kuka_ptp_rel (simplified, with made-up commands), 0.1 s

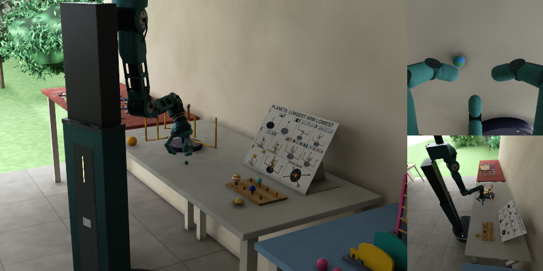R joints -16 3 87 -37 -105 -71, 371 16 40, 0 0 -100, 14 99 0, 46, tips 0 -32 136, 27 16 136, -27 16 137. Torso joints 772. Base. Camera -1252 -1479 769, 73 62 -28, 65 -76 0

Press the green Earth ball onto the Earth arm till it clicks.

PTP_REL {A1 -0.15, A2 -0.07, A3 0.01, A4 0.04, A5 -0.16, A6 0.54}
GRIP(46.1)
